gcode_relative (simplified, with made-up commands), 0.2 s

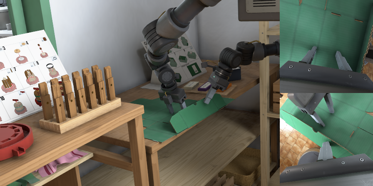R 398 -67 791, 39 36 -85, 67 -74 0, 0. L 505 2 747, -2 -35 -94, -100 5 0, 64. Base. Camera -420 1337 1331, 62 -73 -28, -78 -62 -10

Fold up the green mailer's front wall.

T1 G91 G1 X12.3 Y0.4 Z-10.5 A-1.0 B1.0 C0.0 S0.3
T2 G91 G1 X0.0 Y0.0 Z0.0 A0.0 B0.0 C0.0 S64.3
